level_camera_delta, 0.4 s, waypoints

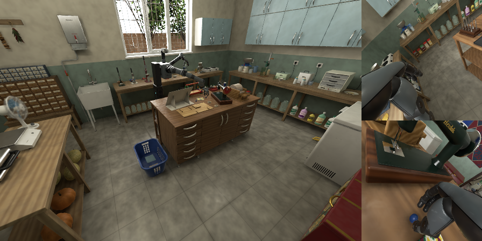R 413 843 2145, 1 100 0, 78 0 -63, 30, tips 17 23 123, 26 70 125, 6 70 125, -13 40 66. L 98 484 2948, 0 100 0, -86 0 -50, 96, tips 17 13 122, 29 -106 123, 6 -107 125, -18 -107 121. Base. Camera 895, -1 53 85, 100 2 0

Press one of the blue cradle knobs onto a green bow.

R501530499500500500501t500500500i500499500m500500500r500500500 L500501500 B499500500
